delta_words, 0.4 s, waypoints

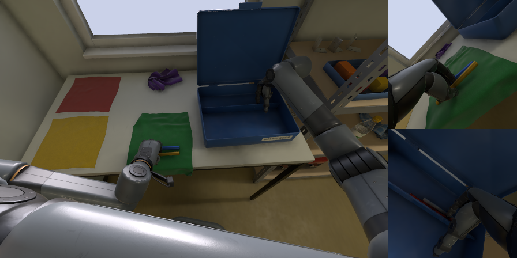R 301 554 526, -4 97 -24, -12 23 97, 52, tips 22 -26 116, 24 50 124, 6 36 73, -12 33 68. L -140 578 270, -5 97 25, -4 25 -97, 8, tips 17 -35 123, 25 -59 124, 6 -59 124, -14 -42 57. Base. Head 10 56. Camera 1398, 0 83 56, 100 0 0

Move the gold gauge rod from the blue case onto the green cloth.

R down 1t499499500i500499499m500500500r500499500 L left 1 tipaway 0 open 5t500503500i500497500m500496500r500501500 B500500500 E498501
